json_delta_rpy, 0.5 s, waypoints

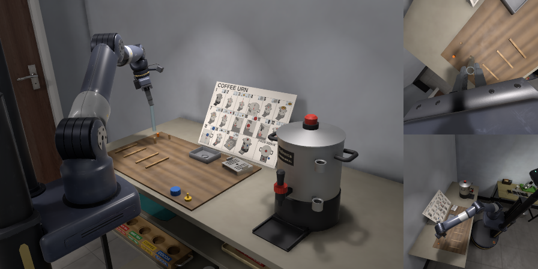R 583 397 993, 15 -9 -98, -49 -87 0, 17. Base. Camera -332 -892 1460, 64 67 -38, 71 -70 -6

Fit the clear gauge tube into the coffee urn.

{"arm": {"position": {"x": -57.0, "y": -174.3, "z": 50.2}, "rotation": {"roll": 0.1, "pitch": 0.0, "yaw": 0.0}, "grip": 0.11}, "base": {"forward": 0.0, "left": 0.2, "turn_left": 0.0}}
